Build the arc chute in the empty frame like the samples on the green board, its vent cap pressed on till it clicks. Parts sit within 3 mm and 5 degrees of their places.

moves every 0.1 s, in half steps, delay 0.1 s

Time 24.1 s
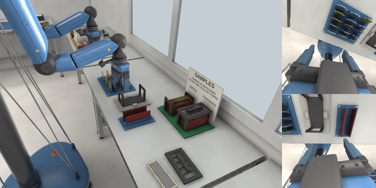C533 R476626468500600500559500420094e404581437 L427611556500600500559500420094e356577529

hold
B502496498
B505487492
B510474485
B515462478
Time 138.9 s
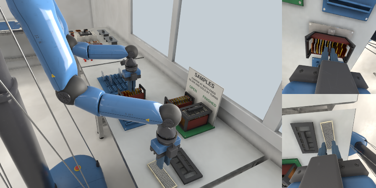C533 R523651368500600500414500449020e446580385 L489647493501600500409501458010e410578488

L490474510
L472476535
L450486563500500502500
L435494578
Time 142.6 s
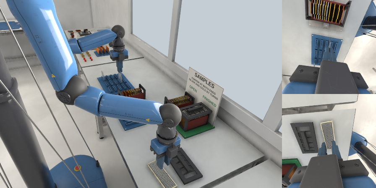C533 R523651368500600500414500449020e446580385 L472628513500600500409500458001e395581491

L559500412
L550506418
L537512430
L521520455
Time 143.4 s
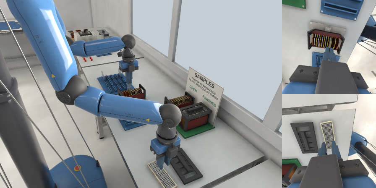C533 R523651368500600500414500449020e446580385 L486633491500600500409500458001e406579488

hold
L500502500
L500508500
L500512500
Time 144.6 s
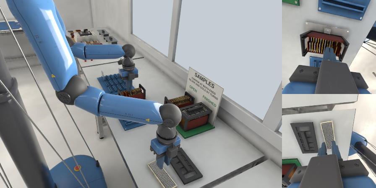C533 R523651368500600500414500449020e446580385 L486646491500600500409500458001e406579488

hold
hold
hold
hold
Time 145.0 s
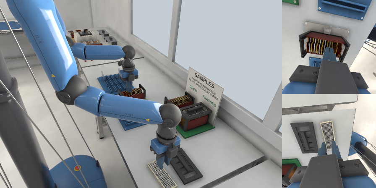C533 R523651368500600500414500449020e446580385 L486647491500600500409500458001e406579488

L498500500500500500510
L500500500500500500508
hold
hold
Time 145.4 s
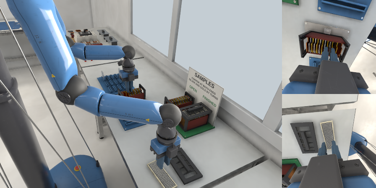C533 R523651368500600500414500449020e446580385 L486647491500600500409500458011e406579488

L498498502
L497484505
L495474515
L488478547
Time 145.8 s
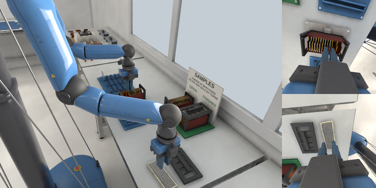C533 R523651368500600500414500449020e446580385 L485645492501600500409501458009e405579488

L482488578
L476494595
L475500603
L474500605
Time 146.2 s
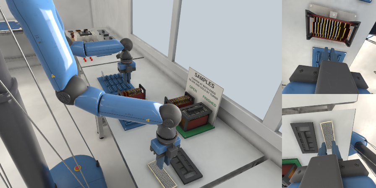C533 R523651368500600500414500449020e446580385 L481642509501600499409500458009e403580491

L475500603
L475500601
L475500603
L476498605
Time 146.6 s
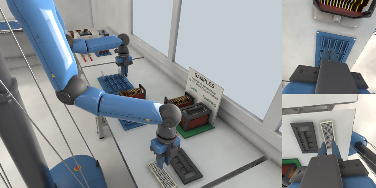C533 R523651368500600500414500449020e446580385 L475642535501600499409500458009e404579498

L475500603
L475498603
L473498601
L472498598
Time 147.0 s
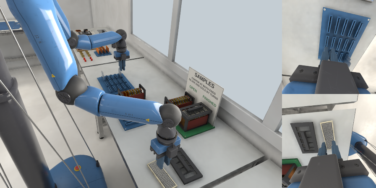C533 R523651368500600500414500449020e446580385 L470642555501600499409500458009e407577504

L470504588
L475520562
L485536534
L493538513
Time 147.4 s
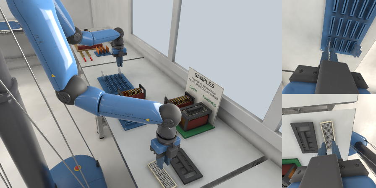C533 R523651368500600500414500449020e446580385 L464646571501600499409500458009e409574514

L499528504
L500514500
hold
hold
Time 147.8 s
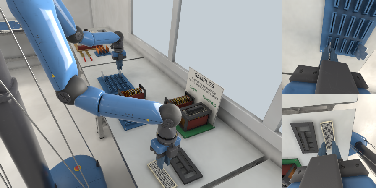C533 R523651368500600500414500449020e446580385 L464651572500600500409500458009e410573516

L500500498500500500491
hold
hold
L500498500
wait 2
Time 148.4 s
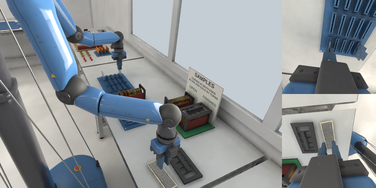C533 R523651368500600500414500449020e446580385 L464651572500600500409500458002e410573516

L498496500
L498484500
L500464500
L500434498
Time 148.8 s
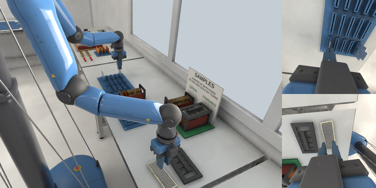C533 R524651368500600500414500449020e446580385 L464649572501600500409501458001e410573515

L502414492
L505416466500500502500
L511430439
L515458417
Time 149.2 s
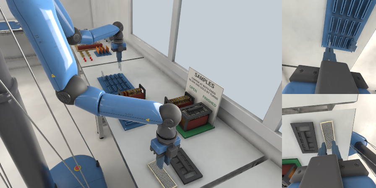C533 R523651368500600500414500449020e446580385 L465633569500600500409500458001e408575512

L518484404
L518498395
L518500395
L517500397
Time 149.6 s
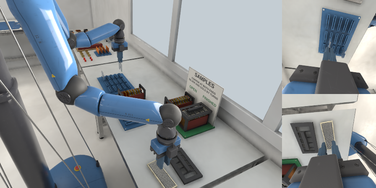C533 R523651368500600500414500449020e446580385 L468628549500600500409500458001e404578502

L519500398
L519500398
L519500398
L519500398
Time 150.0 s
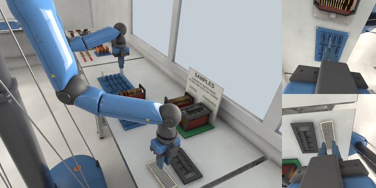C533 R523651368500600500414500449020e446580385 L472628527500600500409500458001e400580494

L519500398
L521500398
L527502401
L528506416
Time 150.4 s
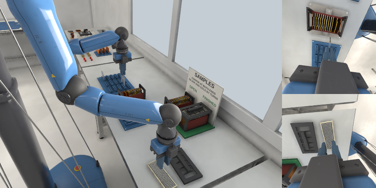C533 R523651368500600500414500449020e446580385 L477628502500600500409500458001e400581489

L526512434
L518522461
L507528485
L502518498
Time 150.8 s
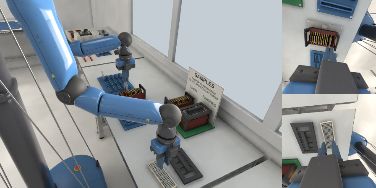C533 R524651368500600500414500449020e446580385 L481631490499600500409500458001e402580487

hold
hold
hold
L500504498
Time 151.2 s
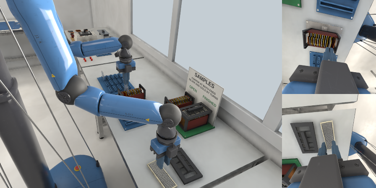C533 R523651368500600500414500449020e446580385 L482633490500600500409500458001e402580487

L500508498
L500510500500500498500
L498514500
L498522500
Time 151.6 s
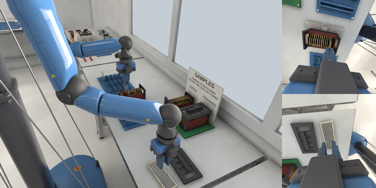C533 R524651368500600500414500449020e446580385 L482635489500600500409500458001e402580487

L500530500
L500536500
L500540500
L500534500
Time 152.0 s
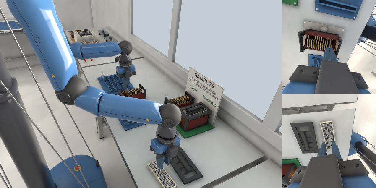C533 R523651368500600500414500449020e446580385 L482641489500600500409500458001e402580487

L500524500
L498512500
hold
hold
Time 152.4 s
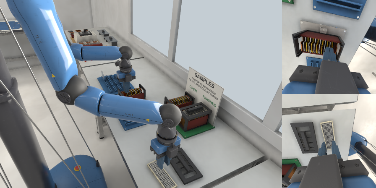C533 R523651368500600500414500449020e446580385 L482647489500600500409500458001e402580487

hold
L500500500500500500510
L500500500500500500508
hold
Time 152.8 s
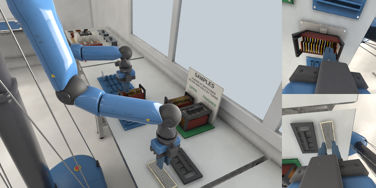C533 R523651368500600500414500449020e446580385 L482647489501600500409500458001e402580487

hold
hold
hold
L500496502
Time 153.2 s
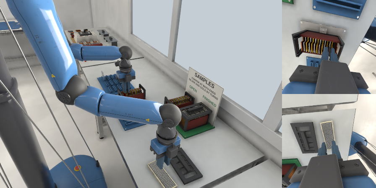C533 R523651368500600500414500449020e446580385 L482647489500600500409500458009e402580487

L497484505
L491474514
L472478539
L452488564
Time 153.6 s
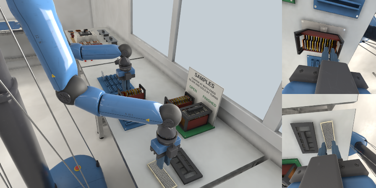C533 R524651368500600500414500449020e446580385 L481644491501600500409501458009e401580488

L443496578
L439498586
L437500587
L437500587
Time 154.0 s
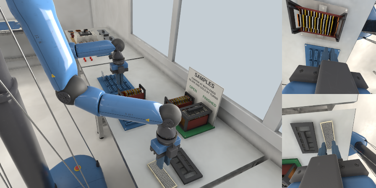C533 R523651368500600500414500449020e446580385 L468642509501600499409500458009e389582489

L439500587
L439500586
L439500587
L439500587
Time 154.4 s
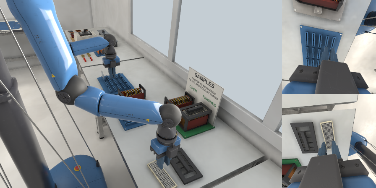C533 R523651368500600500414500449020e446580385 L456642526501600499409500458009e385582488

L439500587
L441500588
L447500589
L454504584
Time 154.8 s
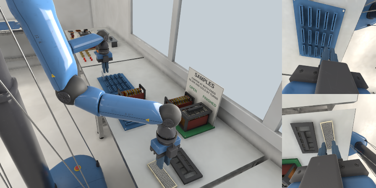C533 R523651368500600500414500449020e446580385 L441642547501600499409501458009e386582490

L469522561
L483536535
L493538515
L499528506
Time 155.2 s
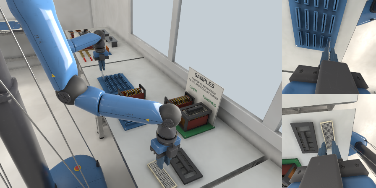C533 R523651368500600500414500449020e446580385 L435647558501600499409500458009e388582494

hold
L500502500
hold
hold
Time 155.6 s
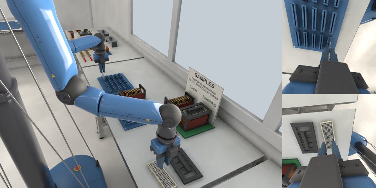C533 R523651368500600500414500449020e446580385 L435651559501600500409500458009e389582494

L500500500500500500491
hold
hold
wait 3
L500492500
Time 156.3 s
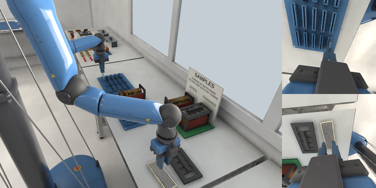C533 R523651368500600500414500449020e446580385 L435651559501600500409501458002e388582494

L500476500
L500452498
L500424498
L509414486500500502500
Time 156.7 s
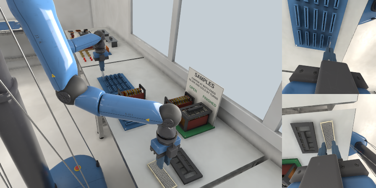C533 R523651368500600500414500449020e446580385 L435645559501600500409501458001e388582494

L524420464
L537442440
L548470424
L554492415
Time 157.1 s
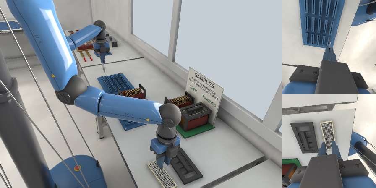C533 R523651368500600500414500449020e446580385 L440629551500600500409500458001e388582492

L555500411
L555500413
L555500413
L555502413
